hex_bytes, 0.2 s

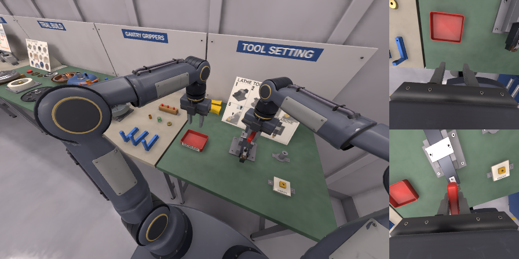R 244 424 358, 0 100 -1, 75 0 -66, 17. L 4 386 410, 0 100 0, 91 0 -41, 40. Base. Camera 627, 0 72 69, 100 0 0

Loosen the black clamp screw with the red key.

7FB7FF7F17E77F0382FF9800800800800800800A3A800800800
